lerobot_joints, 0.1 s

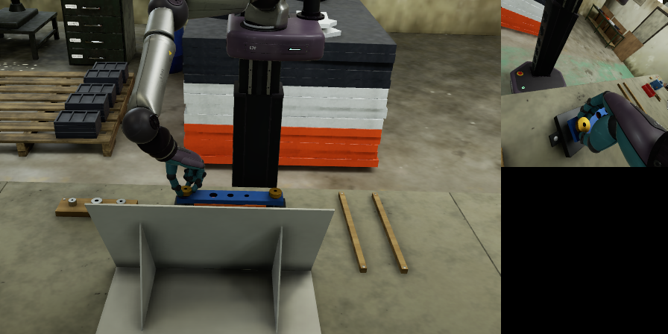R joints 45 92 52 46 143 -90 40, 532 -197 71, -1 0 -100, -62 78 1, 21, tips 6 29 123, 25 63 125, 6 68 126, -10 41 57, -22 42 51. Torso joints 862. Base. Camera 1648 -75 771, -87 3 -49, 1 100 4
{"j1.pos": 45.1, "j2.pos": 92.1, "j3.pos": 51.7, "j4.pos": 46.0, "j5.pos": 143.0, "j6.pos": -89.7, "j7.pos": 39.7, "grip.pos": 22, "thumb_x.pos": 5.8, "thumb_y.pos": 28.9, "thumb_z.pos": 123.2, "index_x.pos": 25.2, "index_y.pos": 63.0, "index_z.pos": 124.9, "middle_x.pos": 6.0, "middle_y.pos": 67.6, "middle_z.pos": 126.0, "ring_x.pos": -10.0, "ring_y.pos": 41.4, "ring_z.pos": 56.6, "little_x.pos": -21.7, "little_y.pos": 41.6, "little_z.pos": 51.4, "t1.pos": 861.6, "forward.pos": 0.0, "left.pos": 0.0, "turn_left.pos": 0.0}

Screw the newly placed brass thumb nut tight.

{"j1.pos": 45.1, "j2.pos": 92.1, "j3.pos": 51.8, "j4.pos": 46.1, "j5.pos": 143.2, "j6.pos": -89.3, "j7.pos": 40.1, "grip.pos": 7, "thumb_x.pos": 23.3, "thumb_y.pos": 56.5, "thumb_z.pos": 112.7, "index_x.pos": 21.7, "index_y.pos": 51.5, "index_z.pos": 120.9, "middle_x.pos": 5.1, "middle_y.pos": 49.7, "middle_z.pos": 118.5, "ring_x.pos": -10.1, "ring_y.pos": 41.5, "ring_z.pos": 56.6, "little_x.pos": -21.4, "little_y.pos": 41.5, "little_z.pos": 51.2, "t1.pos": 861.6, "forward.pos": 0.1, "left.pos": 0.0, "turn_left.pos": 0.0}
